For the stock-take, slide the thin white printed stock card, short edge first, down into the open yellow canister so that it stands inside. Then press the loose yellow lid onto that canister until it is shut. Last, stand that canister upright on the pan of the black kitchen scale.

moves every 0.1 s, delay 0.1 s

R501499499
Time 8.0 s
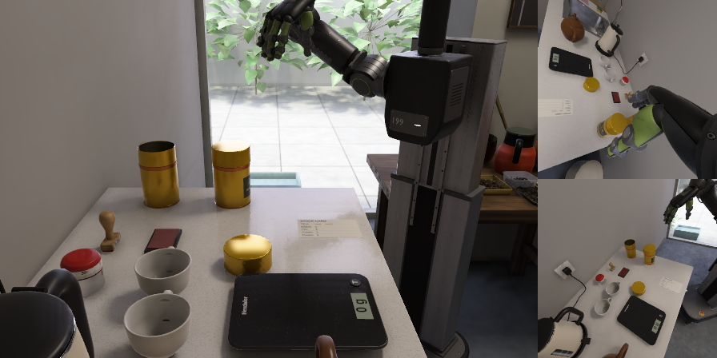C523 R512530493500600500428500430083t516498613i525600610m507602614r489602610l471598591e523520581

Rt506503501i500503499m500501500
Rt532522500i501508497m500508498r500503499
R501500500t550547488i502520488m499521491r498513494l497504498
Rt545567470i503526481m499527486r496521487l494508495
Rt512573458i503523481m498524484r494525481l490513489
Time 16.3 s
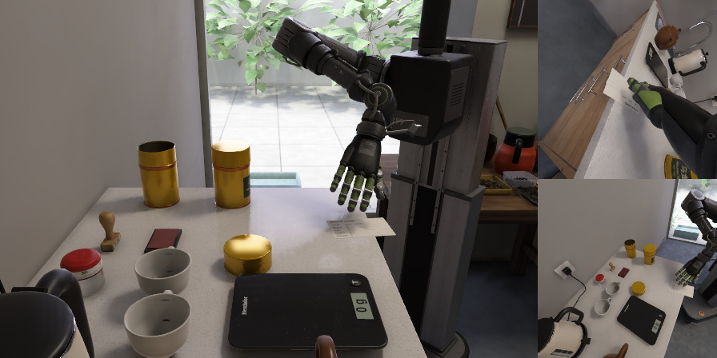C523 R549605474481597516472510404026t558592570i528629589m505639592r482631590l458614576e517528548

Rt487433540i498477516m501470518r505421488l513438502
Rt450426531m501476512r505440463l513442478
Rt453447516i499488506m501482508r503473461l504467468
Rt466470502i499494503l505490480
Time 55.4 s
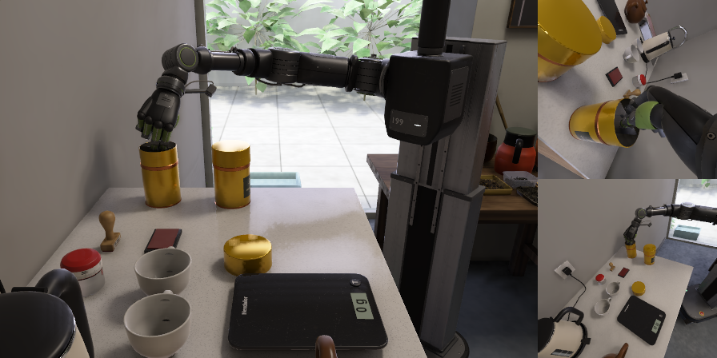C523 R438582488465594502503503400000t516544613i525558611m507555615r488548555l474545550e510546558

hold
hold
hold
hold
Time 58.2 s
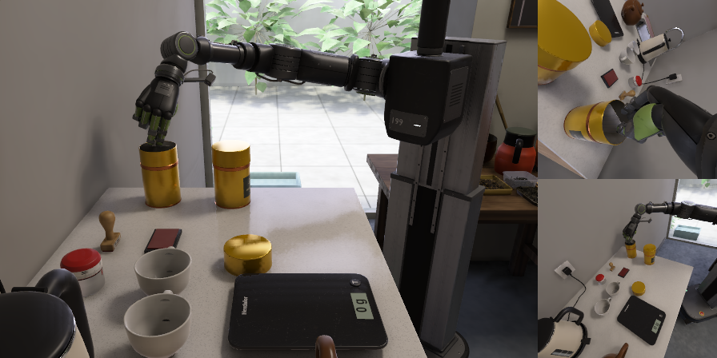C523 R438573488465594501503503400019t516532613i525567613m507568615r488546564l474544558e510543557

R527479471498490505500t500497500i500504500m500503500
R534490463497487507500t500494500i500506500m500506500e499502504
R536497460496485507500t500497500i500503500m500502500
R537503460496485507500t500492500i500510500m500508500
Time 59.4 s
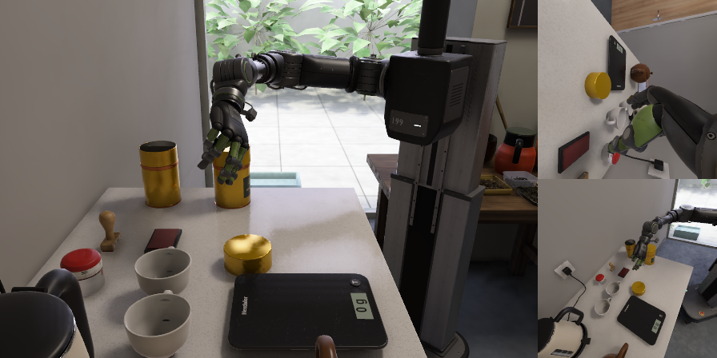C523 R476578441447577464555498416082t516500614i525597611m507600615r488546564l474544558e511547550

R531528466494490508500e504515481
R529529469495490508500e505518481
R525525474496491507500
R518516482497494505500
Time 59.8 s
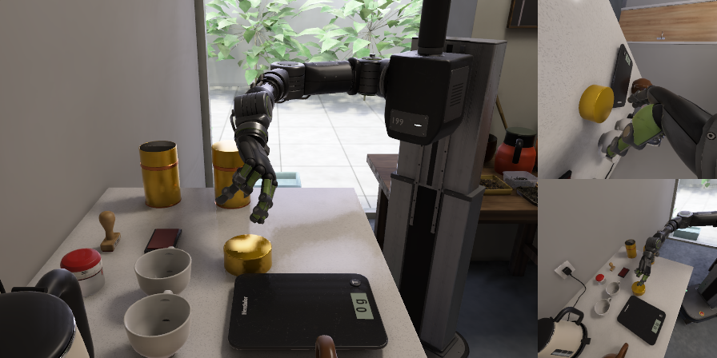C523 R488590427445568451567500425083t516497613i525600610m507602614r488546564l474544558e513553542

R511509489498497503500
R506503496
R503501499499499500500
hold
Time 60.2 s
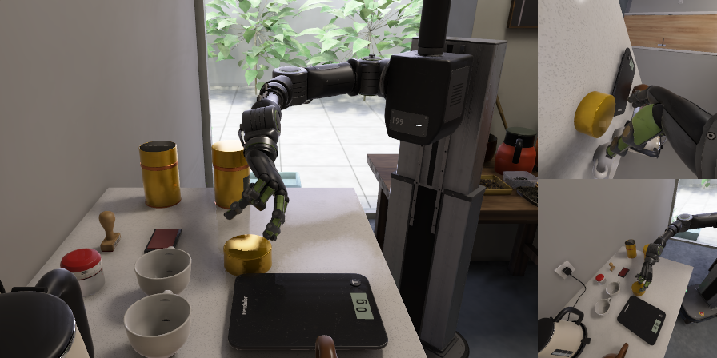C523 R491594423445565447570501428083t516497613i525600610m507602614r488546564l474544558e514556538

R501499501500500500500
hold
R501499500
hold
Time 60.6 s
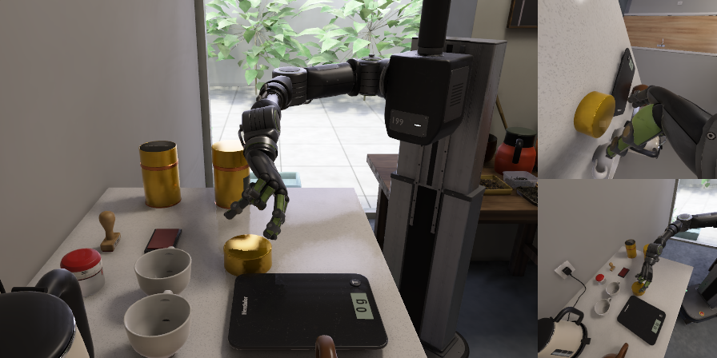C523 R491594423445564447570500428083t516497613i525600610m507602614r488546564l474544558e514556539

hold
hold
Ri500502500
Rt500497499i500506498m499503499r500499505l500500501
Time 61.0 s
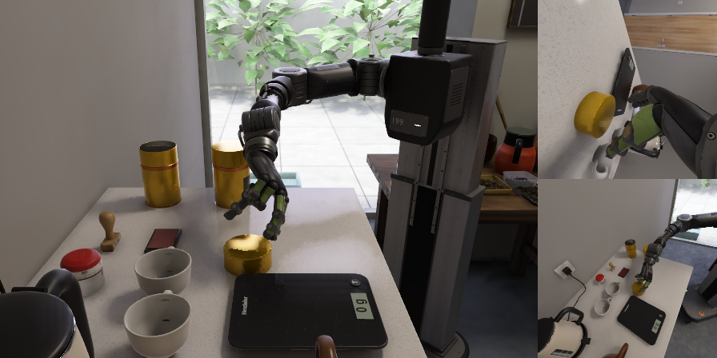C523 R491594423445565447570500428083t516497613i525600610m507602614r488546564l474544558e514557538

Rt500491497i500510495m499508496r499505524l500500513
Rt500486494i500513492m499512493r498535542l497515532
Rt500488494i500511492m500508494r499562533l493546532
Ri500507494m500508494r501564510l493565508
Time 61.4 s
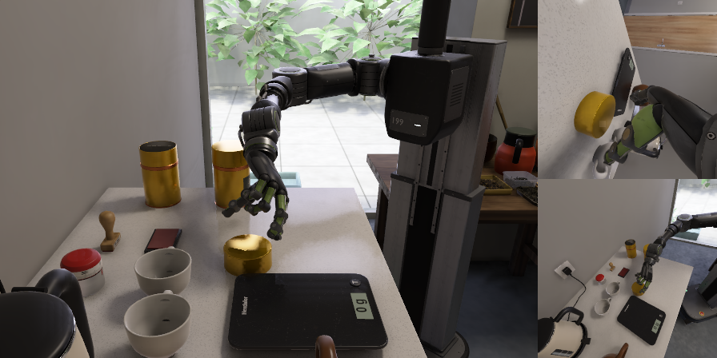C523 R491594423445565447570500428083t516487610i525609606m506611609r486563601l473549582e514557538

Ri500506495r503539494l496548494
Ri500502498r502515494
Rr501505497l501508493
hold
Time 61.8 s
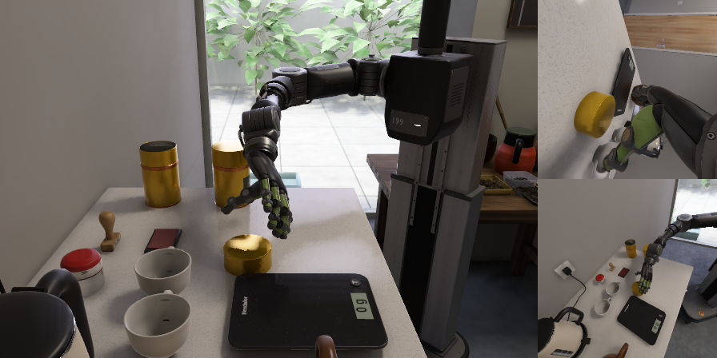C523 R491594423445565447570500428083t516483607i525616600m506617605r488615601l467607584e514557538

Rl500503497
hold
hold
hold
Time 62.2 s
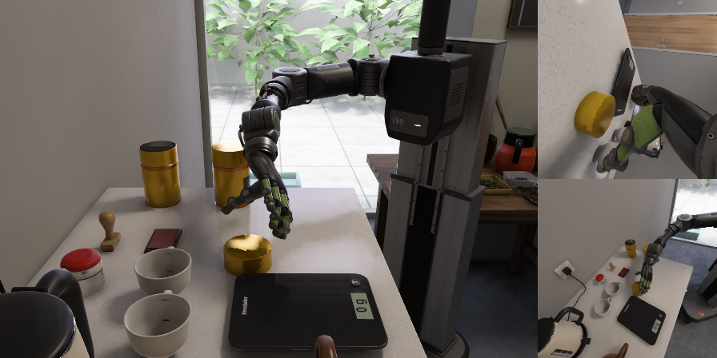C523 R491594423445565447570500428083t516483607i525615600m506617605r489617600l467610581e514557538

hold
hold
hold
hold
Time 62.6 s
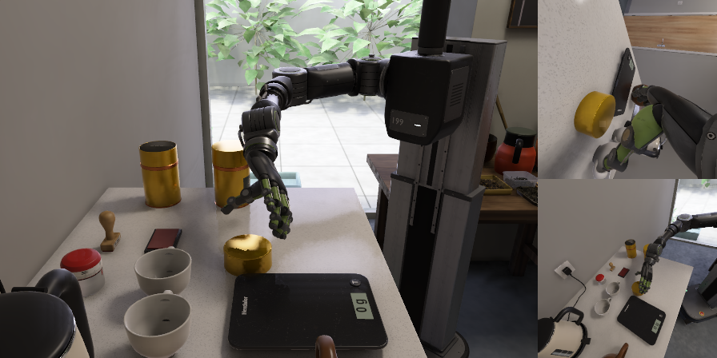C523 R491594423445565447570500428083t516483607i525615600m506617605r489617600l467610581e514557538

hold
hold
hold
hold
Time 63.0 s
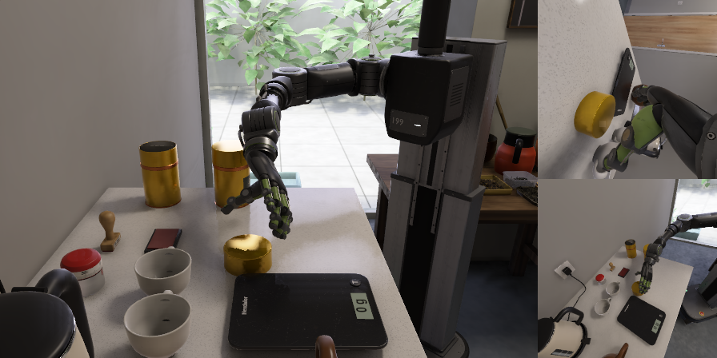C523 R491594423445565447570500428083t516483607i525615600m506617605r489617600l467610581e514557538

hold
hold
hold
hold
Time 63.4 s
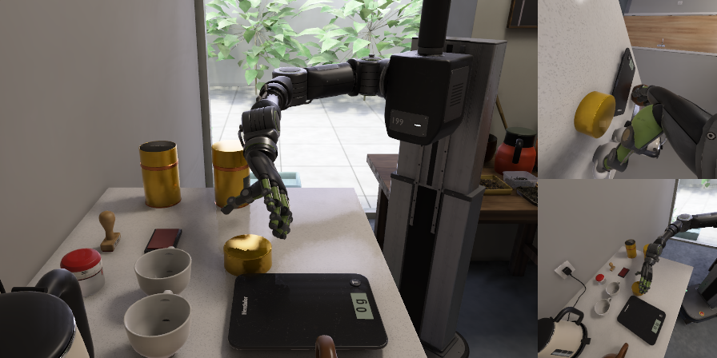C523 R491594423445565447570500428083t516483607i525615600m506617605r489617600l467610581e514557538

hold
hold
hold
hold
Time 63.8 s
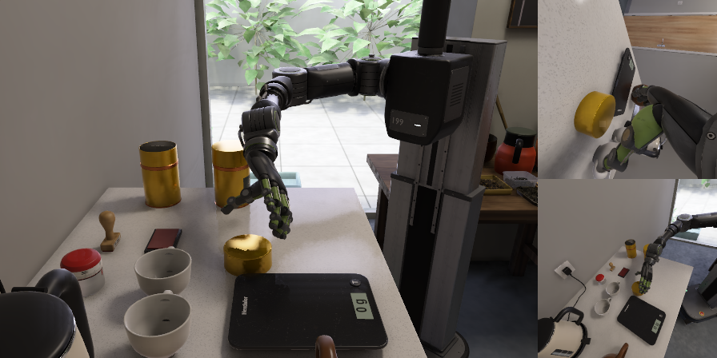C523 R491594423445565447570500428083t516483607i525615600m506617605r489617600l467610581e514557538

hold
hold
hold
hold
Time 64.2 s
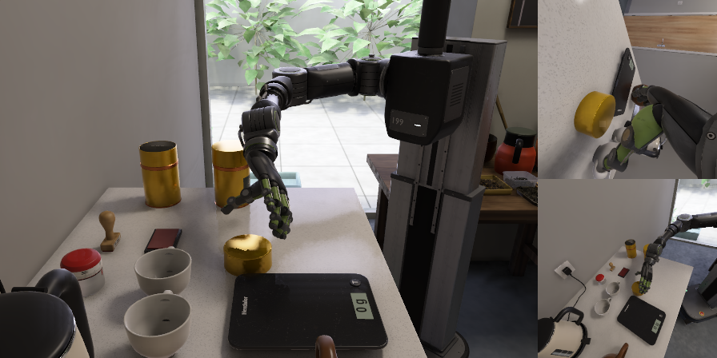C523 R491594423445565447570500428083t516483607i525615600m506617605r489617600l467610581e514557538

hold
hold
hold
hold
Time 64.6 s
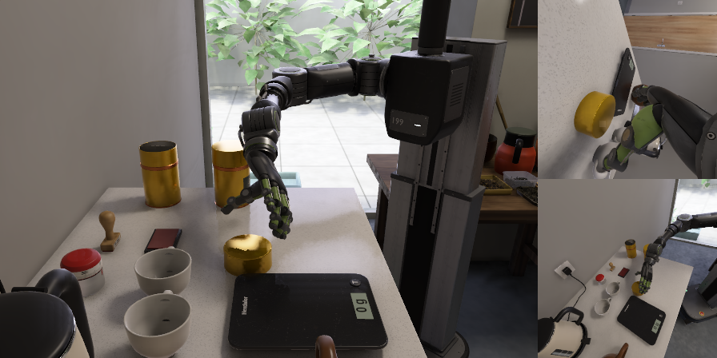C523 R491594423445565447570500428083t516483607i525615600m506617605r489617600l467610581e514557538

hold
hold
hold
hold
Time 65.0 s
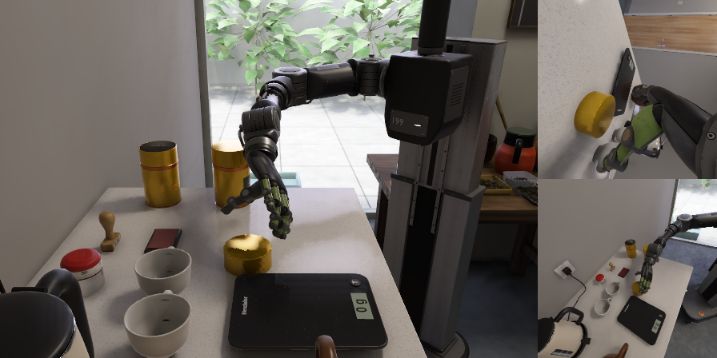C523 R491594423445565447570500428083t516483607i525615600m506617605r489617600l467610581e514557538

hold
hold
hold
hold
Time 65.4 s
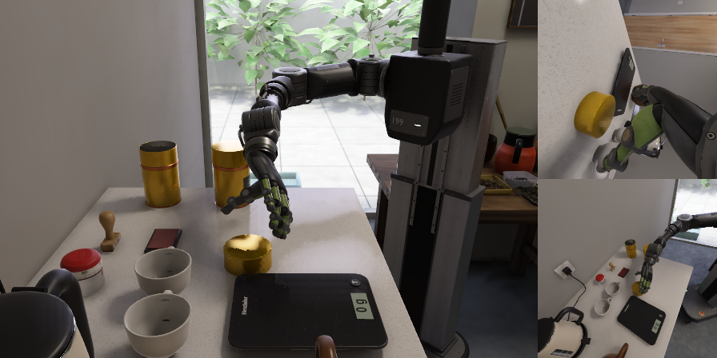C523 R491594423445565447570500428083t516483607i525615600m506617605r489617600l467610581e514557538

hold
hold
hold
R501504501t500502500i500499500r500497503l501497503
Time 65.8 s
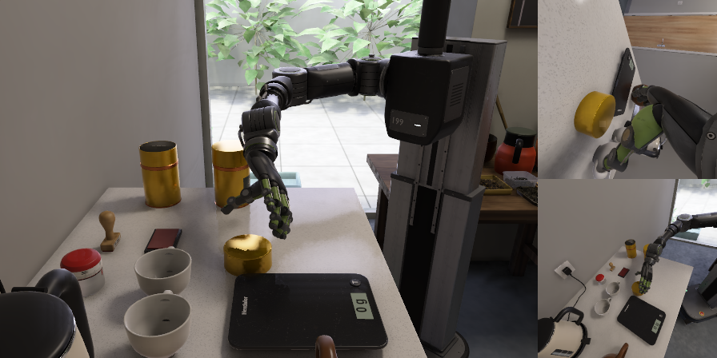C523 R491594423445565447570500428083t516483607i525615600m506617605r489617600l467610581e514557538

R501510501t500507503i500497502m500498501r500494505l502495505
R501517501t500502500i500498502m500498502r500499501l501498502
R501519500t500504501i500496503m500495504r500495503l501496504
R501520500i500495503r500495503l501496503
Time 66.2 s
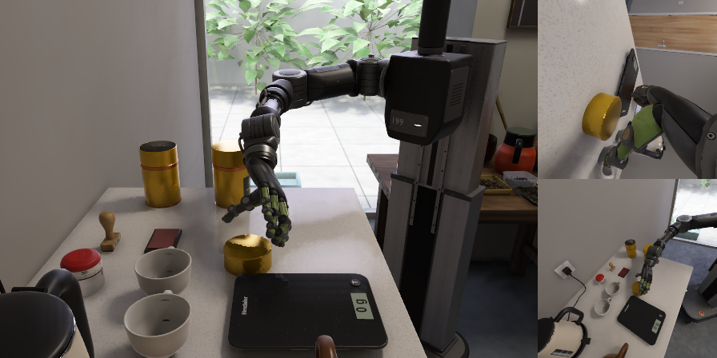C523 R491599423445565447570500428083t516487608i525613602m506616606r489613603l469607584e514558538

R501518500t500503501i500494504m500495504
R502516501m500495503
R502513501t500503501i500499501m500498501
Rt500508502i500496502m500497501
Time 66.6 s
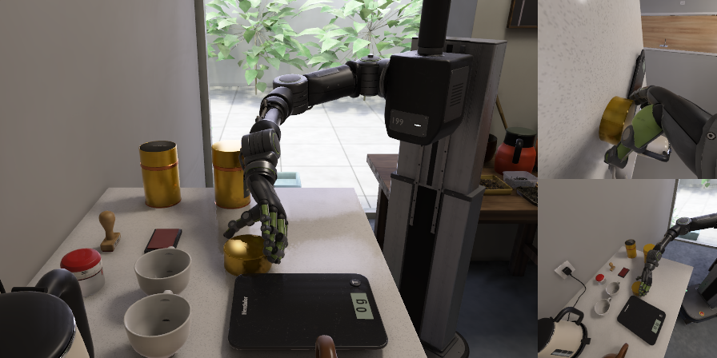C523 R491607423445565447570500428083t516490609i525607606m506610610r489608606l470603587e515562538

Rt500501501i500499501
R501499500t500504501i500497501
Rt500511502i500493503m500496502r500493504l501495504
Rt500502502i500494503m500496503r500495503l501495503
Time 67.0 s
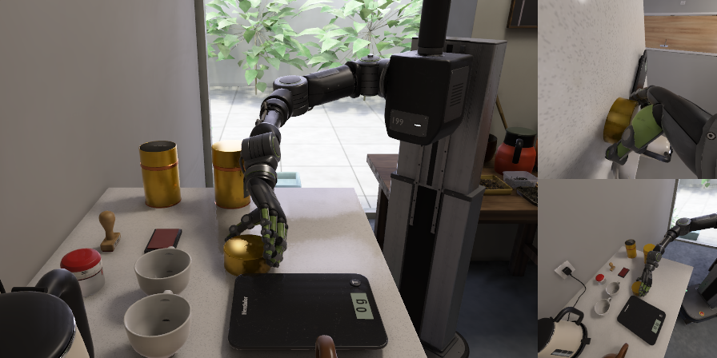C523 R491608423445565447570500428083t516495611i525604608m506607611r489608607l470602587e515563538

Rt500499502r500493503l501496503
Rt500497501i500497501m500495502r500494502l501497502
Rt500501501i500496501m500494501r500494501
Rt500505500m500494500r500497500l501497502
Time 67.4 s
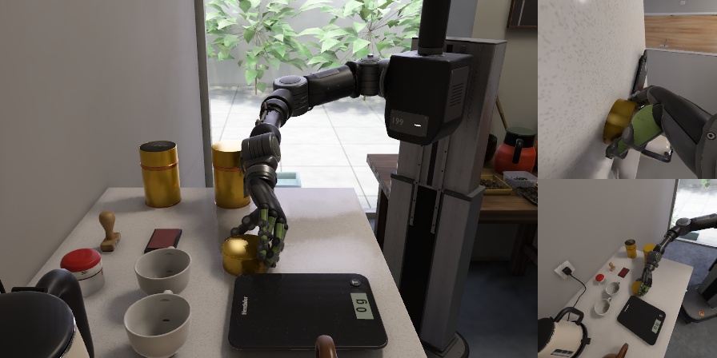C523 R491608423445565447570500428083t516497613i525598610m506602614r489597612l471597591e515563538

Rt500504500i500501500m500495500r500498499l500497502
Rt501500500i500505499m500495500r500505499l500497502
Rt500509502i499500500m500498501r500503499
Rt500523502i500493502m500495501r500499500
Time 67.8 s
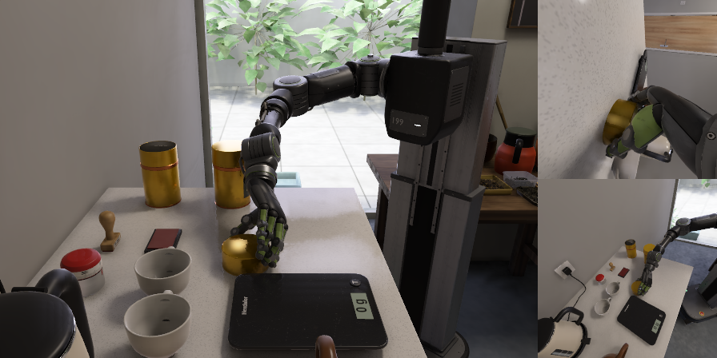C523 R491608423445565447570500428083t516497613i525600610m506597614r489597612l471593593e515563538

Rt501536499i500488502m500492501r500497501
Ri500488502m500489501
Rt502534498i499486503m500486501l500499501
hold
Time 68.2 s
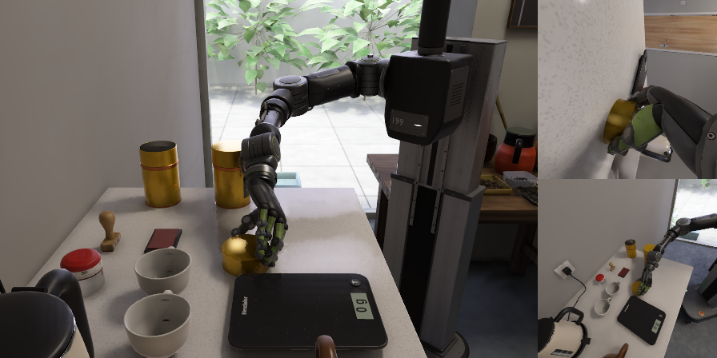C523 R491608423445565447570500428080t515502614i525597611m506599614r489595612l471593593e515563538

Rt503534498r500499500
Rm500486500
hold
hold
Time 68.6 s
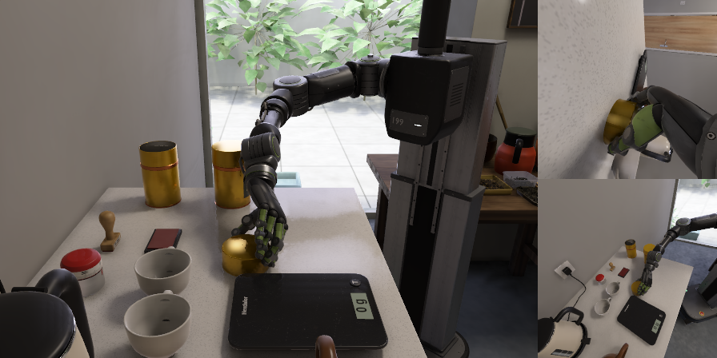C523 R491608423445565447570500428079t515502614i525597611m506598614r488594612l471591594e515563538

R501492499
R501484500
R500471504500501501500t504534498r501498500
R497462511500502501500e493482514
